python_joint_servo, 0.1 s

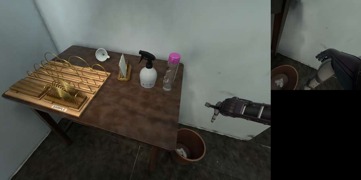R joints 81 81 -120 92 36 -42 94, 419 -512 666, 0 0 -100, 69 -72 0, 81, tips 12 -7 104, 17 86 105, 3 86 105, -10 86 102, -23 85 88. Torso joints 522. Base. Head -12 46. Camera 129 -20 1245, 68 -14 -72, -20 -98 0
arm.servo_j([1.419, 1.419, -2.094, 1.607, 0.632, -0.736, 1.645])
arm.gripper.move(0.081)
arm.move_thumb(0.012, -0.007, 0.104)
arm.move_index(0.017, 0.086, 0.105)
arm.move_middle(0.003, 0.086, 0.105)
arm.move_ring(-0.010, 0.086, 0.102)
arm.move_little(-0.023, 0.085, 0.088)
torso.move(0.522)
base.move(0.000, 0.000, 0.000)
head.move(-0.203, 0.797)

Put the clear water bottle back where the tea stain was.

arm.servo_j([1.537, 1.514, -2.009, 1.725, 0.764, -0.827, 1.365])
arm.move_little(-0.023, 0.086, 0.087)
head.move(-0.201, 0.796)
